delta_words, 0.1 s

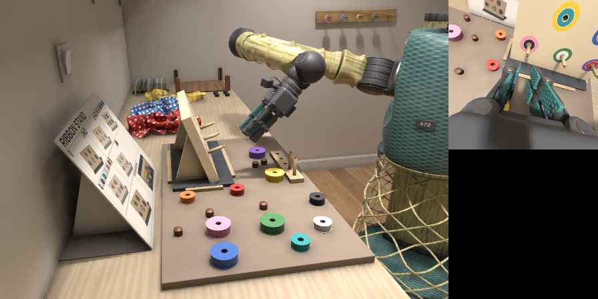R 68 324 941, -68 73 -11, -16 0 99, 22. Base. Camera 1262, -1 37 93, 100 2 0

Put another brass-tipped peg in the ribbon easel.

R right 22 up 3 away 2 tipaway 2 tipright 9 B500500500
